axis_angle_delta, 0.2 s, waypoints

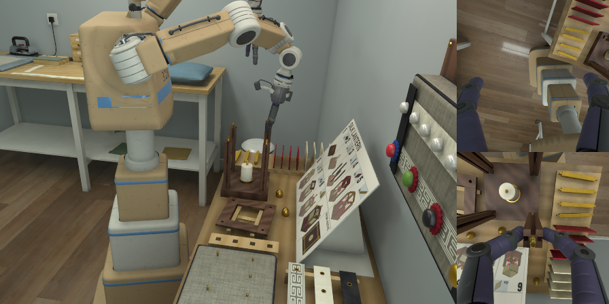R 440 -119 212, -20 6 -98, 29 96 0, 15, tips 0 -16 146, 0 16 146. L 434 188 381, 0 0 -100, 0 -100 0, 126, tips 0 75 146, 0 -74 147. Base. Camera 116 -1241 668, 15 89 -43, 99 -15 3

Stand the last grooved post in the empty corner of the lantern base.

right position: 0.0 0.0 -0.1; gripper: 0.1; thumb: 0.0 1.5 -0.6; index: 0.0 -2.3 -1.1
left position: 0.0 0.0 0.0; rotation: 0.08 -0.97 0.21 0.1
base: 0.0 0.0 0.0
